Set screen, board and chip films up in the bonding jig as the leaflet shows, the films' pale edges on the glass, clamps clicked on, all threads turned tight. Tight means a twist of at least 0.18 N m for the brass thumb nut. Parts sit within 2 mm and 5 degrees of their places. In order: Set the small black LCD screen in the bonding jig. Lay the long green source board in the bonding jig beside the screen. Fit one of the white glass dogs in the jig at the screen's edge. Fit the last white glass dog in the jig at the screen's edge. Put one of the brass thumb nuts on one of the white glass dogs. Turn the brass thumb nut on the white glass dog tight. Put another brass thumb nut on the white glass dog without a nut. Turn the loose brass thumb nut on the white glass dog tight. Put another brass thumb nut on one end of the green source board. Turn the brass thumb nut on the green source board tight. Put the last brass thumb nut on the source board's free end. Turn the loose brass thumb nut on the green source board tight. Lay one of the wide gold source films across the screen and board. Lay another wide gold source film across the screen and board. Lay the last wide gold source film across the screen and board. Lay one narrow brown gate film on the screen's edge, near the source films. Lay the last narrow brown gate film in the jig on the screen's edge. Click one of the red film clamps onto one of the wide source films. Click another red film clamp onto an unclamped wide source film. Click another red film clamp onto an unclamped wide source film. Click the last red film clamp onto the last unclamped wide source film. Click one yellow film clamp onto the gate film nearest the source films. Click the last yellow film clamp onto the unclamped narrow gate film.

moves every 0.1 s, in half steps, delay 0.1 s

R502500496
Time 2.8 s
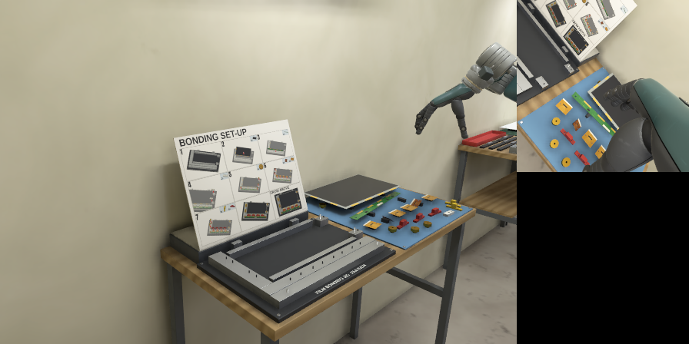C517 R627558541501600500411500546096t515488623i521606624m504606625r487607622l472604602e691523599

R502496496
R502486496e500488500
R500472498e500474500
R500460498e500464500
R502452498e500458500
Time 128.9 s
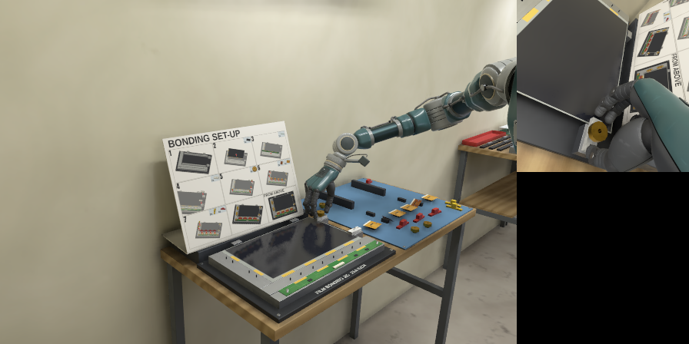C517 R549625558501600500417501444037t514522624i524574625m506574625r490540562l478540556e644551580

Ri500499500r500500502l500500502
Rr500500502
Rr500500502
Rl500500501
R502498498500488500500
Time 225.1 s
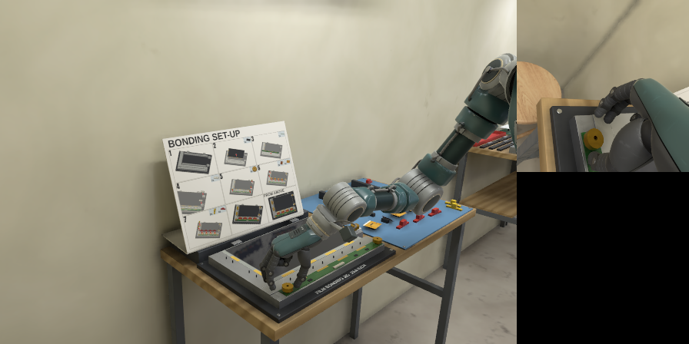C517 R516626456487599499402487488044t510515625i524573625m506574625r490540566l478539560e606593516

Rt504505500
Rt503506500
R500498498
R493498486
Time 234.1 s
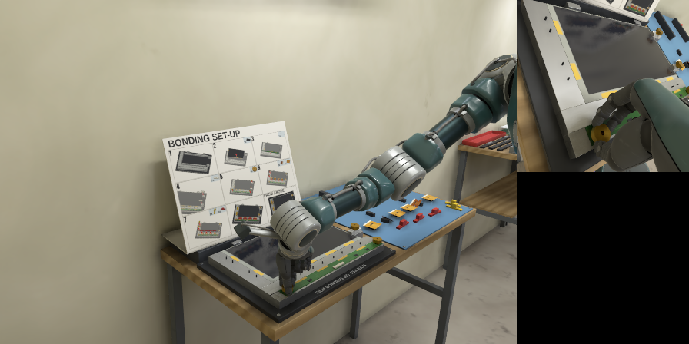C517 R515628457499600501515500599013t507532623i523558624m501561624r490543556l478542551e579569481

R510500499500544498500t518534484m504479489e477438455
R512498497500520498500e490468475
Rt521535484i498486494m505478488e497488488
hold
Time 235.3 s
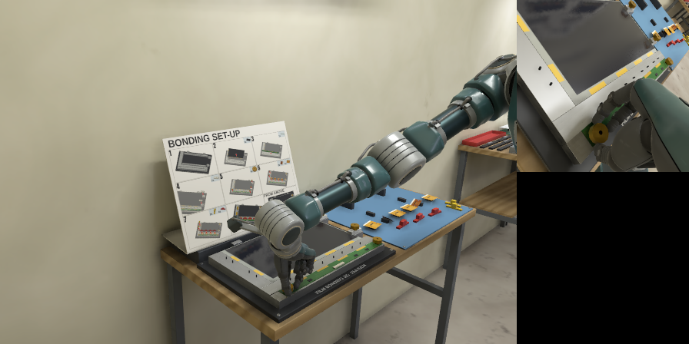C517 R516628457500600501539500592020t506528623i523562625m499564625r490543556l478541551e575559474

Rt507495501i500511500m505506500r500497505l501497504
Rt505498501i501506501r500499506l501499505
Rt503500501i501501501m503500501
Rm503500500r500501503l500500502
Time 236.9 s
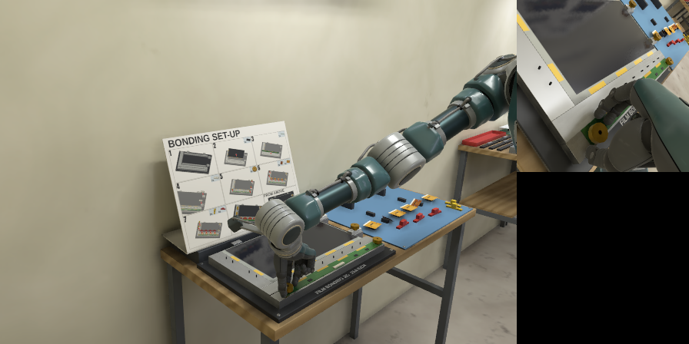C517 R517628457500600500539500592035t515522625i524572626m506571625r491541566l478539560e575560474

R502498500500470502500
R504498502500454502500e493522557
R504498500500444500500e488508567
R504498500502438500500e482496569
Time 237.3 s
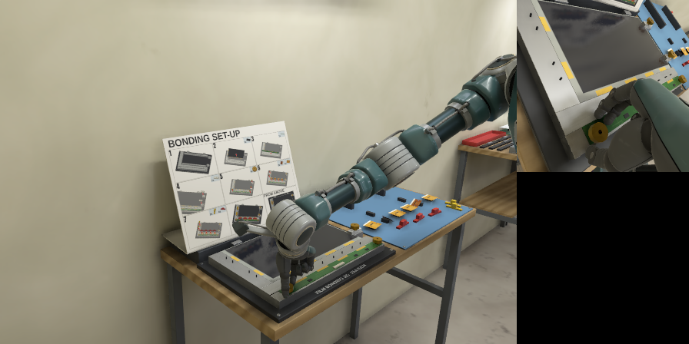C517 R516627457499600500516500599035t515522625i524572626m506571625r491541566l478539560e575563482

R504500500500436500500
R502500500500436498500
R502500500500436498500e496498558
R502498498500438500500
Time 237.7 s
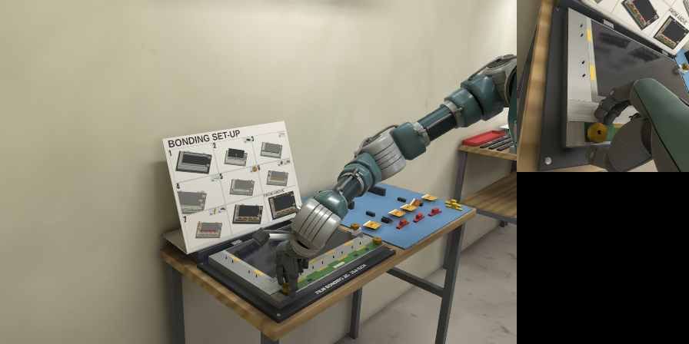C517 R517628457500600500470500595035t515522625i524572626m506571625r491541566l478539560e573564496

R502498498500442500500
R502500498500454500500
R502498498500468502500
R502498498500484502500
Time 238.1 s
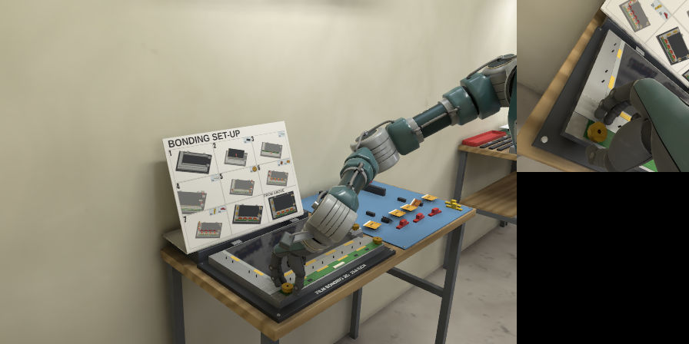C517 R517628457500600500437500577035t515522625i524572626m506571625r491541566l478539560e573563507

hold
hold
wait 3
R502500498
R500500496
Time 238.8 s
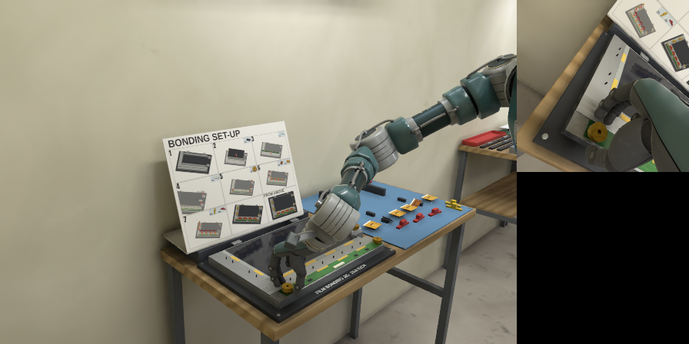C517 R517628457499600500433499575035t515522625i524572626m506571625r491541566l478539560e573563510

hold
R502498498
hold
Rt500503500i500496500m500498500
Rt500505500i500494500m500495500
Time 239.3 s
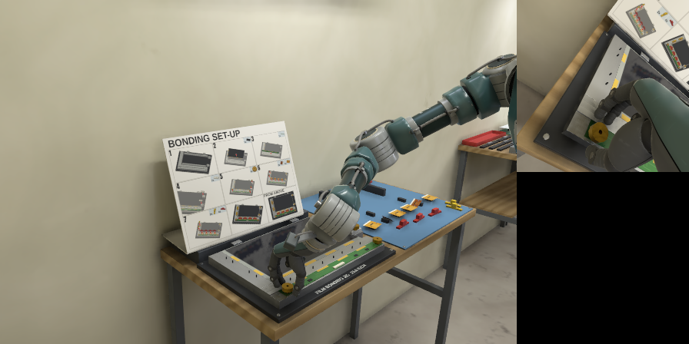C517 R517628456499600500433499575035t515522625i524572626m506571625r491541566l478539560e573563509

Rt500505500i500494500
Rt500505500i500494500m500495500
Rt500505500i500494500m500495500
Rt500505500i500494500m500495500
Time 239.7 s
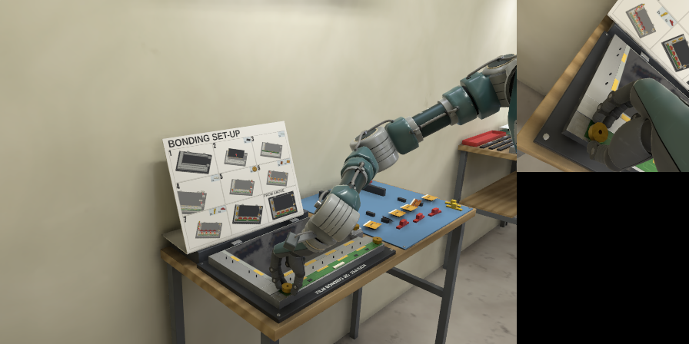C517 R517628457499600500433499575022t515528625i524564626m506565625r491541566l478539560e573563509

Rt500500499i500499499m500495500
Rt501508498i499494498m500497499r500500499
Rt502523492i498488495m500491495r499500497l501500498
Rt503528490i497485495m500489494
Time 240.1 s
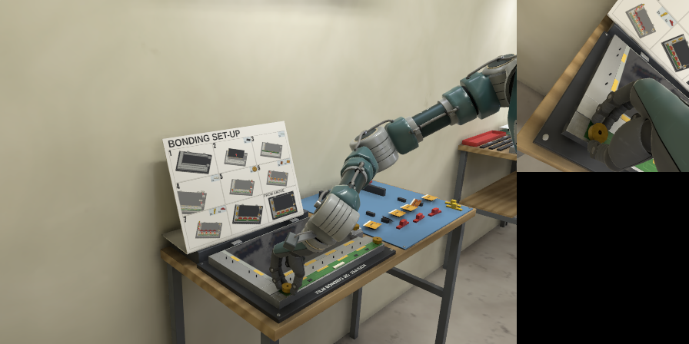C517 R516628457499600500434499575018t515529624i524562626m506563625r490541566l479539559e573563509

R502498498500502500500r500500497l501500497
R502498498500514498500m499489495r500500497
R502498498500528498500l501500497e496498472
R502498500500548498500t504528489i497485494m499488494r500500497
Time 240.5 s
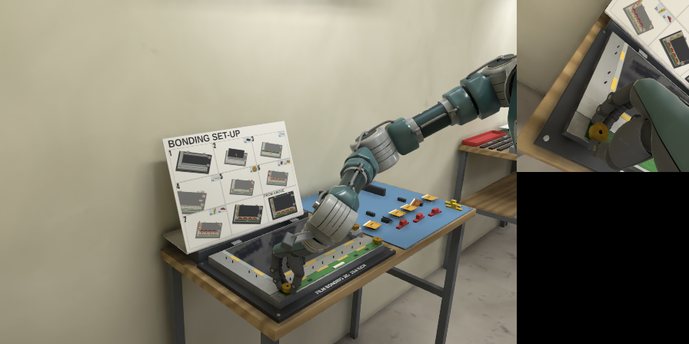C517 R516628456500600500438500579016t513531624i524562625m506562625r490541562l479539556e573563508

R504498500500560500500t507531487i497483493m500486493l500500498
R504498500500542500500t509534485i497481493m500484493r500501497l500500498
R504498500500516500500t511536483m499483492l500501498
Rt513535484i496482493r500501498l500501498
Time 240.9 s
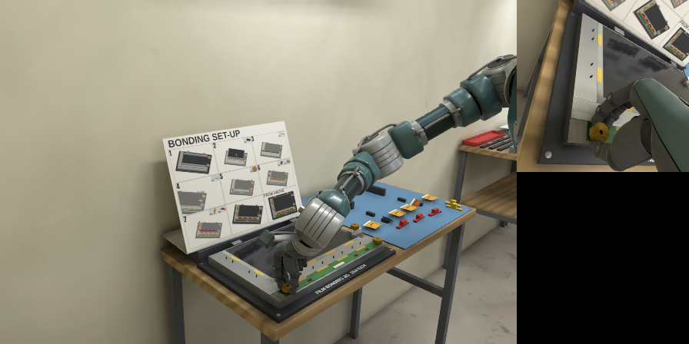C517 R516628456500600500465500594015t509531623i525560625m507563625r490541559l479539553e573564499

R504498500r500501498
R504498500500504500500
R504498500500514500500t514535483i496481492r499501499l500501499
R504498500500530500500
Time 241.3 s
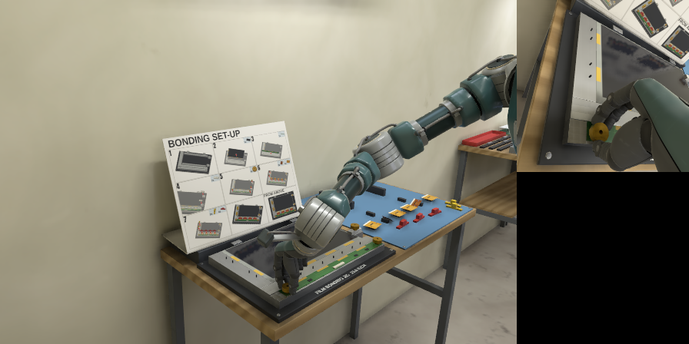C517 R516628456500600500467500595015t509531623i524561625m505562625r490542557l479540552e573564499

R504498500500550500500e499488448
R504498498500560500500t516536483r500501499l500501500e494474438
R502498498500542500500
R502498498500518500500t519535484i497478491m500487494
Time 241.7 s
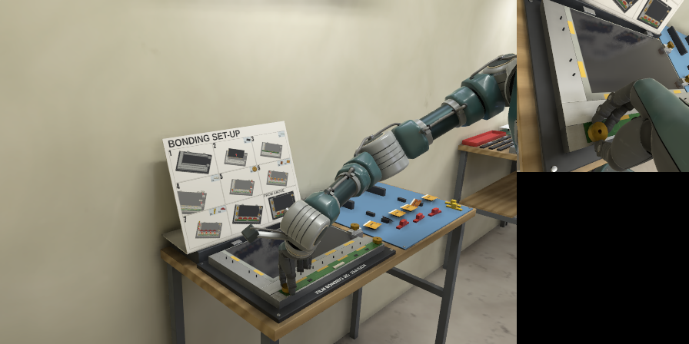C517 R517628457500600500500500600013t506533623i524562626m505560624r490543556l478542551e573562490

hold
hold
Rt516526489i494483493m501490495
Rt505509498i497494499m500497499
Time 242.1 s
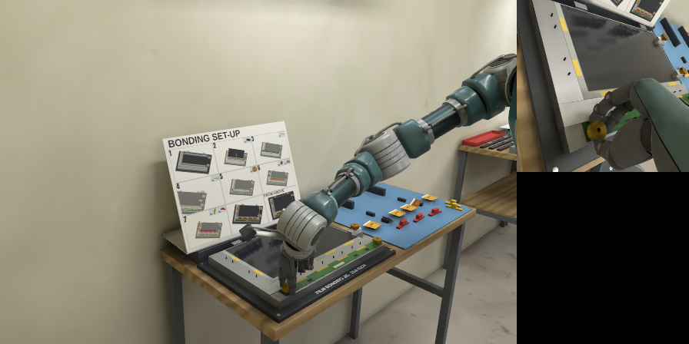C517 R517628456500600500504500600011t508534623i528561626m505559624r490543556l478542551e573561488

Rt499499500i499500500m500501500
R498498500t499499500i499501500m499501500
Rt500499500i499502500m500502500
Rt501498500i500502500m500502500
Rt503494500i500506499m500506500r500499501l500499501
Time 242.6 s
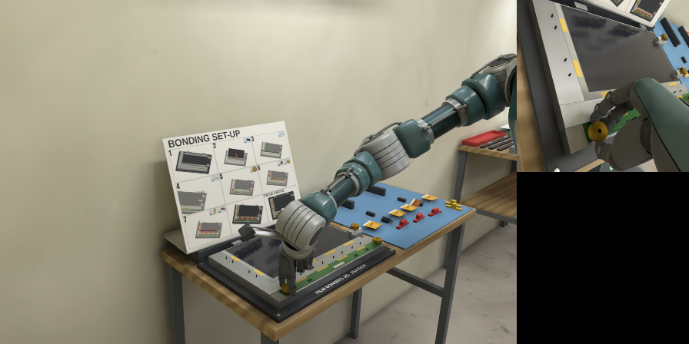C517 R517628456500600500504500600016t506531623i527563626m504562624r490543556l478542551e573561488

Rt507489500i498509499m501512500r500499502l500500503
R502498500t507492501i498507500r500498506l500499504
Rt505496501i498503500m501504501r500499504l501498506
Rm501499501r500499506
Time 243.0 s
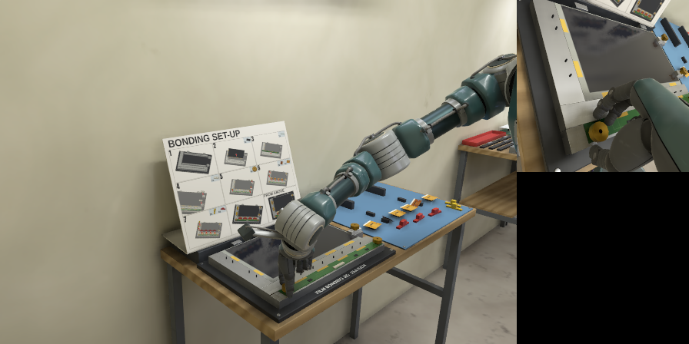C517 R516628456500600500504500600035t512522623i525571625m505573624r490542559l478541554e572561488

Ri499500500r500499505l501500502
Rt501501500r500499503l500500502
Rr500500502
Rt501500500
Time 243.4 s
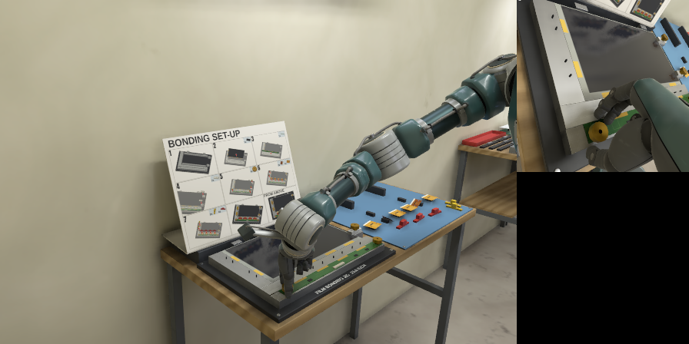C517 R516628457500600500504500600035t514522624i524572625m506572625r490540565l478540559e572561488

R502496500l501499501
R502476500e489484509
R504456500e481472517
R504450498
R504456498
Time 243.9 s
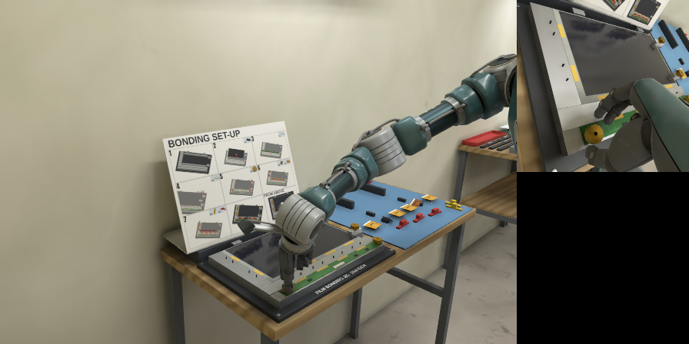C517 R516623457500600500504500600035t515522624i524572625m506572625r490540566l479539560e570558491

R502472498
hold
hold
hold
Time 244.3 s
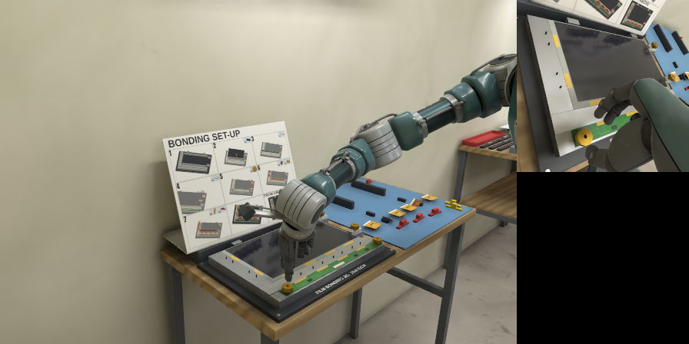C517 R516617457500600500504500600035t515522624i524572625m506572625r490540566l479539560e569556492

hold
Rt500497501i499505501m500496498
Rt500486502i497516502m499483487
Rt500475501i495526500m499474469
Rt500472498i494526497m500478461
Rt500480496i494517496m501490469
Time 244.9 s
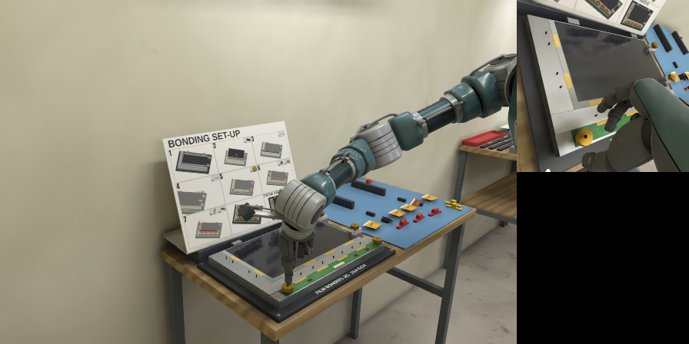C517 R516617457500600500504500600049t515507626i521589627m505553610r490540566l479539560e569556492

Rm501498481
Rt500496499
Rm500500496
hold
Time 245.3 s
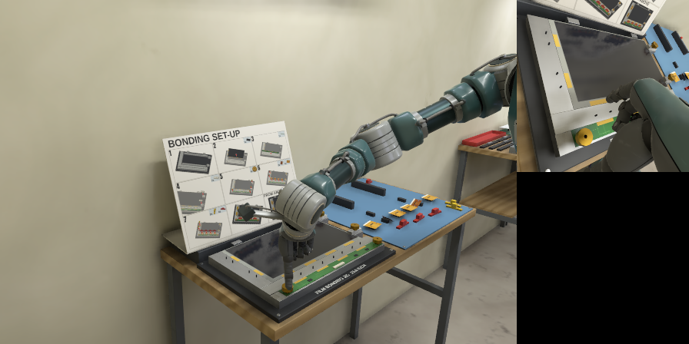C517 R517617457500600500504500600072t515488623i515606624m506543576r490540566l479539560e569556492

Rm500500499
R508498507500498500500t500509502i500489502
R524498527500492500500t500512502i500484501
R539498552500486500500t500511501i500484496e501510586
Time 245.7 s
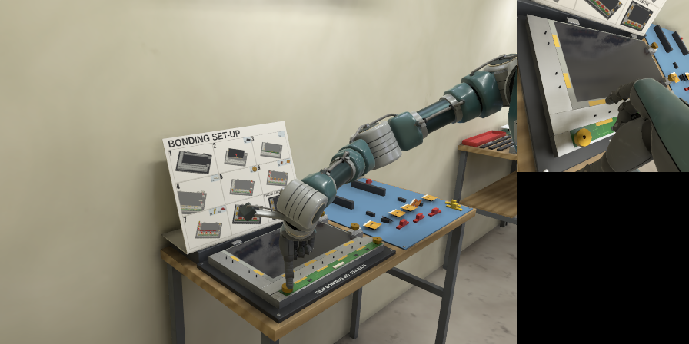C517 R517617457500600500503500600064t515492624i515599625m506543574r490540566l479539560e569556493

R555498575500482500500t500509498i500487488e505502616
R566498588500478500500t500509493i501489483e512496628
R572500594500476500500t500511486i500497492e524494629
R574500594500476500500t501511484i501497494
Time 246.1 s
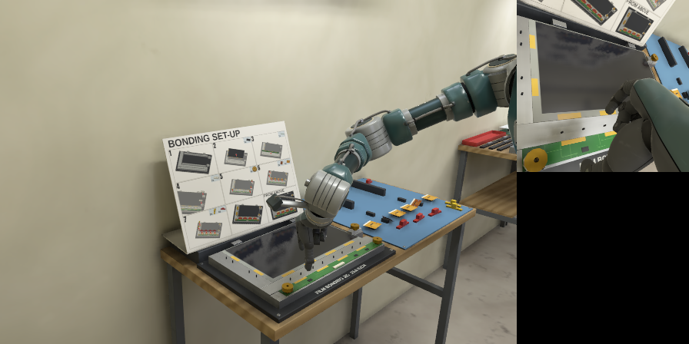C517 R529617473500600500489500599039t515507620i516579610m506543574r490540566l479539560e571557516

R572500592502476498500t501511496i501493496m500500499r500500499l500500499
R572500592502476498500t499497503i500499499m501500500r500499500l500501500
R570500592502476500500t500500498i499500500m500500501r500500501
R572500592500476500500t500500494i499503501m500500501r500500501e563468606
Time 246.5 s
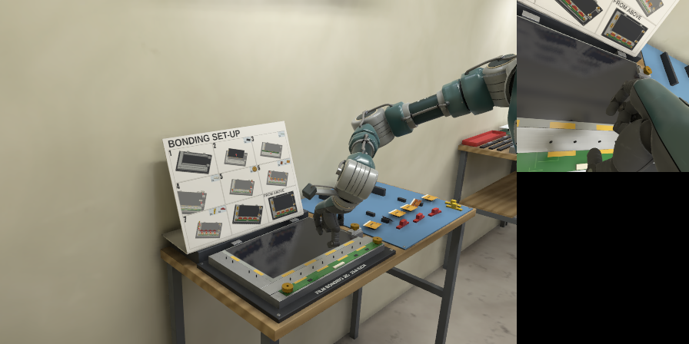C517 R544617493500600500471500596031t516514614i516576608m507543574r490540566l479539559e580556541

R572500592500476500500e568460602
R570498592500476500500i500501500l500499500e578456597
R570500592502476498500e588454593
R570498592502476498500e598448586
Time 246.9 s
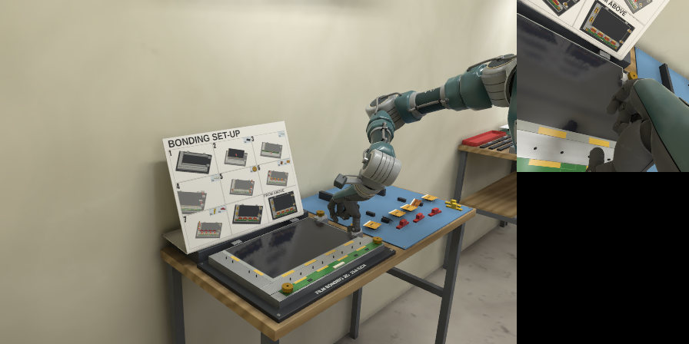C517 R558617513500600500455500589030t516516607i516578608m506543575r490540567l478539560e595548562

R572500592502476500500e607442580
R572500592500476500500
R572500592500476500500
R570498592500476500500
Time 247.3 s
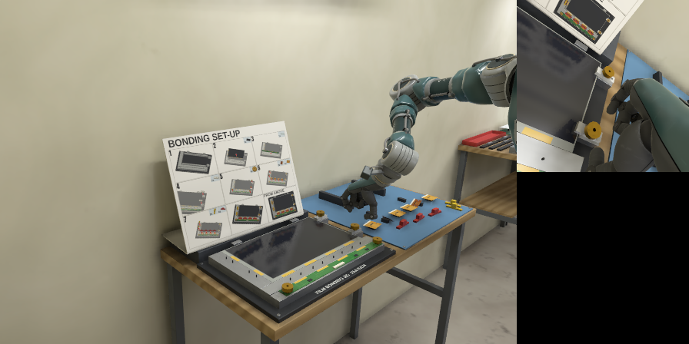C517 R573618532500600500440500580030t516516607i516578608m506543575r490540567l478539560e617537579

R570498592500476500500
R568506588500478500500
R561528578502480500500
R548546561502484500500
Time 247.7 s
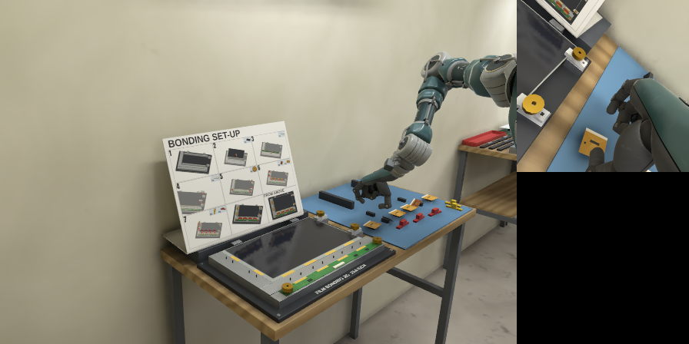C517 R588619551500600500427500569030t516516607i516578608m506543575r490540567l478539560e642520586

R526552534500490500500
R509544511
R500524498
hold
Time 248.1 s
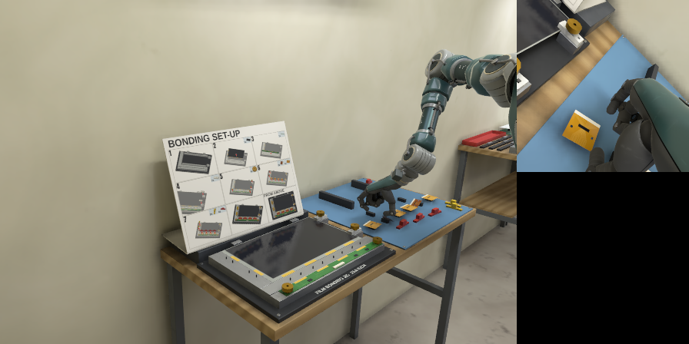C517 R593628558501600500423500564030t516516607i516578608m506543575r490540567l478539560e644517586

hold
hold
hold
hold
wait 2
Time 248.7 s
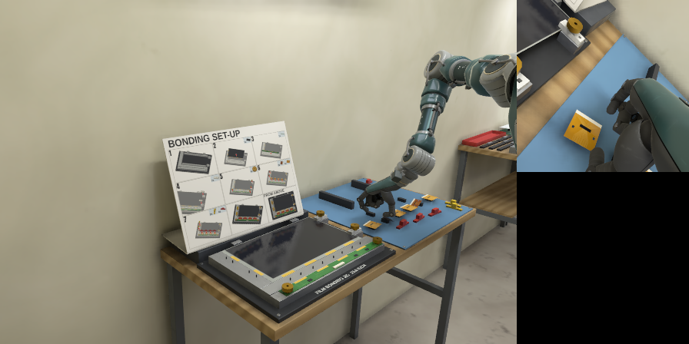C517 R592629558501600500423500564030t516516607i516578608m506543575r490540567l478539560e644518586

R494514494
R490528493498500500500
R490532493
R494528492
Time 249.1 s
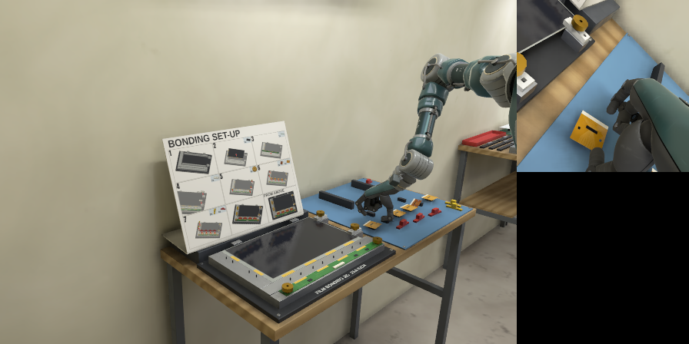C517 R591632557501600499423501564030t516516607i516578608m506543575r490540567l478539560e641521586

R496524494
R500522496
R502514498
hold
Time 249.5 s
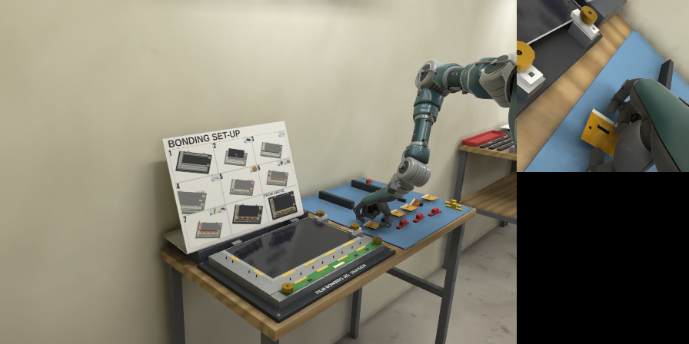C517 R590637556501600499423501564030t516516607i516578608m506543575r490540567l478539560e637525585

R500498498
hold
Rt500502500i500498500
Rt500505500i500496500
Ri501495500
Rt501505500i501495500
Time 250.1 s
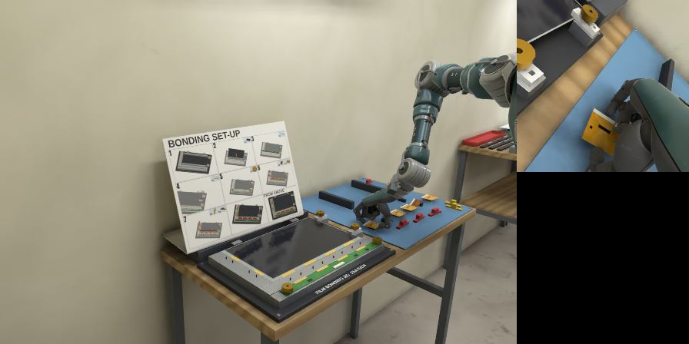C517 R590638556501600499423501564027t516518607i516576608m506543575r490540567l478539560e637525585

Ri501496500
Rt500499499i500499499m500500499r500500499
Rt500499499i500498499m500500497r500500497l501501498
Rt500500499
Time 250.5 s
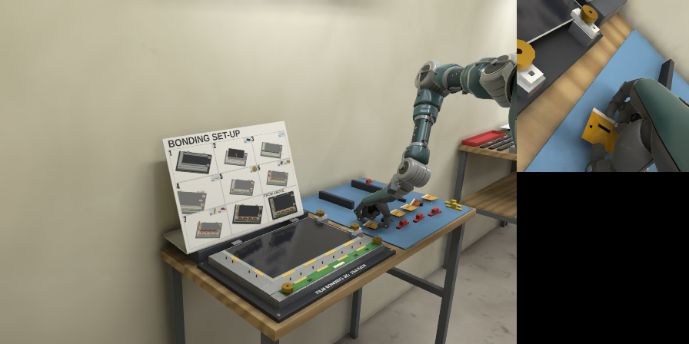C517 R590637556500600499423501564022t516521607i517572608m506544575r490540566l478539560e637525585

Rm500500497r500500497l501500497
Rt500502500i500498500m500500497r500501498l500500498
Rr500501498
hold
hold
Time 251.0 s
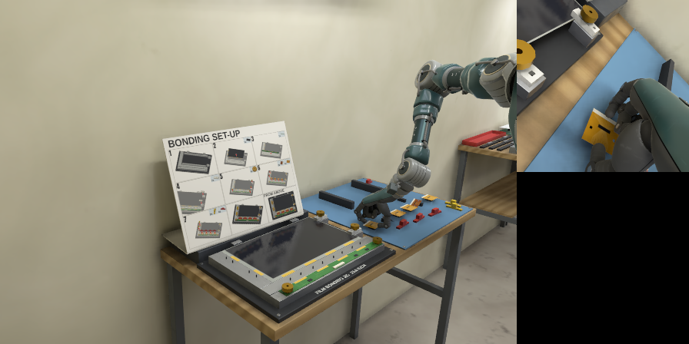C517 R590637556501600499423501564022t516521606i517572607m506544570r490541562l479539556e637525585

R502494500
R502472500
R500444496
R495418484
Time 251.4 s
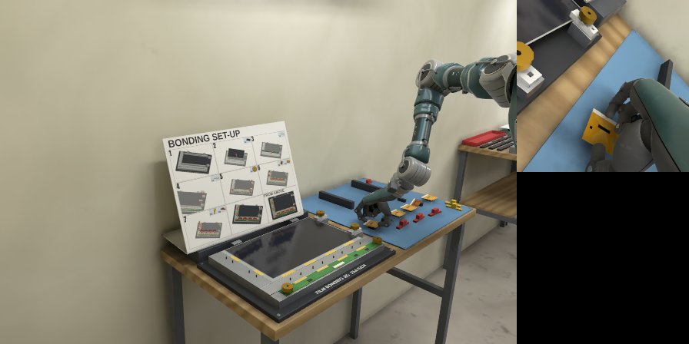C517 R590635557501600499423501564021t516521607i517571608m506544569r490541562l479539556e639524585

R486410467500502500500
R468434436500506500500
R452468411500510500500
R444492397500510500500
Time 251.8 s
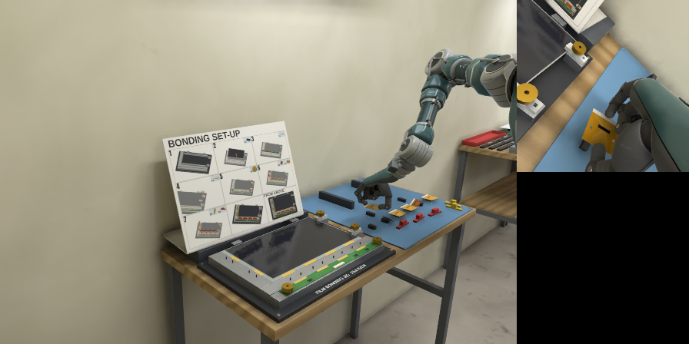C517 R587619550500600499425501566021t516521607i517571608m506544569r490541562l479539556e643518586

R443498395500510500500e390578473
R445500393502510502500e381578459
R445502395502510502500e382572447
R454524407500508500500e400568440
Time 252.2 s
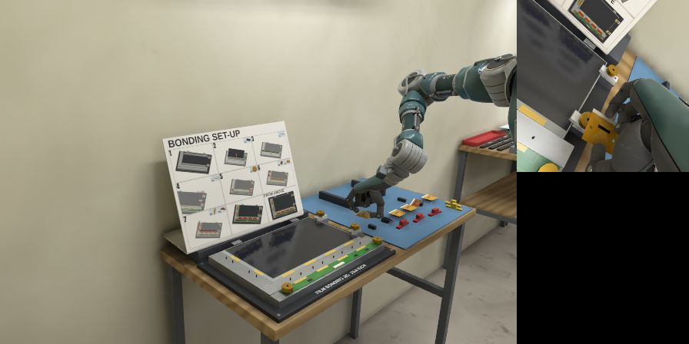C517 R575618529500600500430500571021t516521607i517571608m506544569r490541562l479539556e620535580

R461542424500508500500
R479554453
R493550480
R502532496
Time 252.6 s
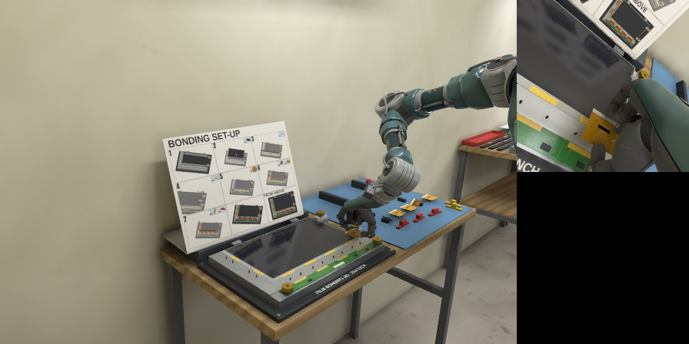C517 R566626513500600500434500575021t516521607i517571608m506544569r490541562l479539556e603548569

hold
hold
hold
R502502496502502500500
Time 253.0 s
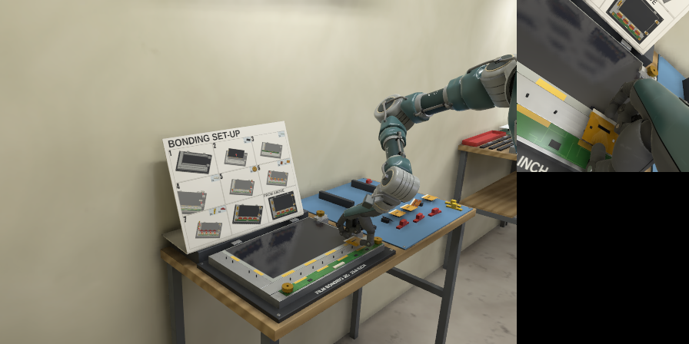C517 R566630513500600500433500575021t516521607i517571608m506544569r490541562l479539556e603550567

R502506496502504500500
hold
R502502498
hold
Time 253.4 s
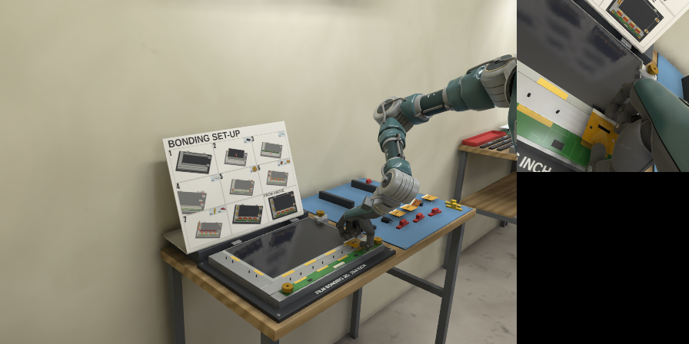C517 R566631512500600501435499576021t516521607i517571608m506544569r490541562l479539556e602551566

hold
hold
R502498498
R504498498
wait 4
R502500500500500498500
R502502500
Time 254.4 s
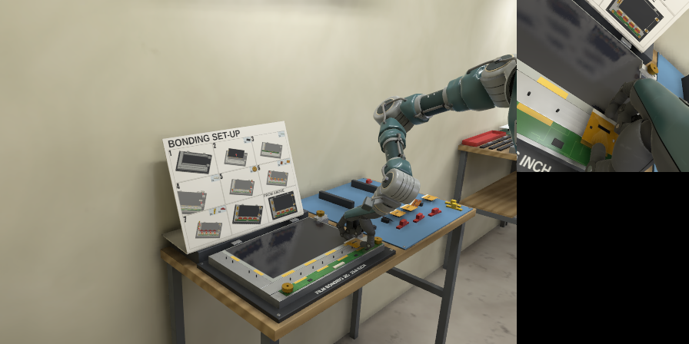C517 R566631512500600501435499576021t516521607i517571608m506544569r490541562l479539556e602551566

R502504498
R502504498
R502504498
hold
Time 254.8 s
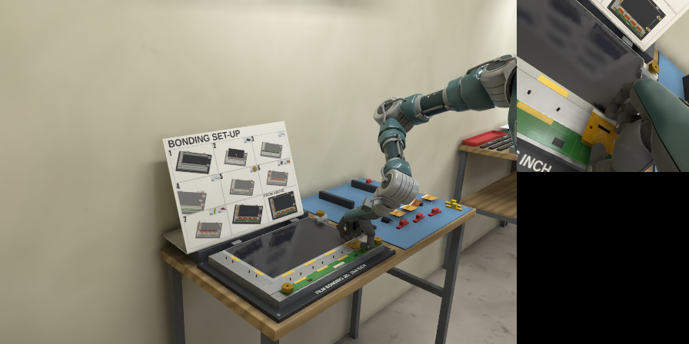C517 R566632512501600501435500576021t516521607i517571608m506544569r490541562l479539556e602552566

R502502498
hold
hold
hold
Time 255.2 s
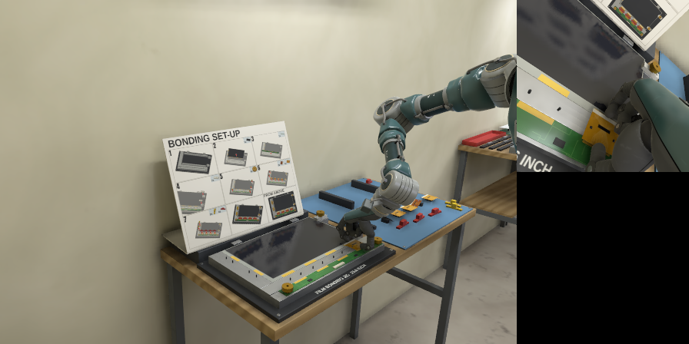C517 R566632512501600501435500576021t516521607i517571608m506544569r490541562l479539556e602552566

Ri500499500
Rt501500500i500499500
Rt500499500i500501500
Rt500498500i500502500
Rt499497500i500503500
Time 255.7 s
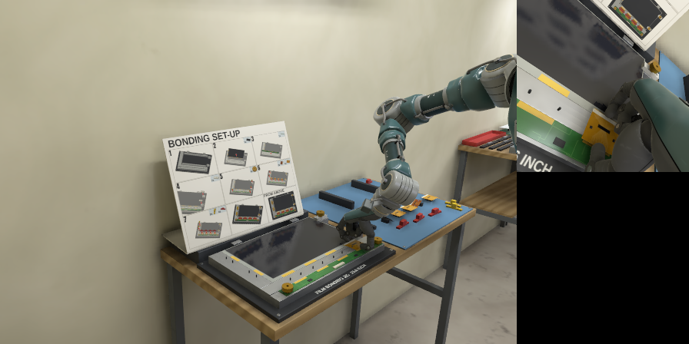C517 R566632512501600501435500576022t517521607i517572608m506544569r490541562l479539556e602552566

Rt499496500i499505500m500500501r500500501l500500501
Rm500500503r500500502l500500502
Rt500499500m500500504
Rr500500502l500500502
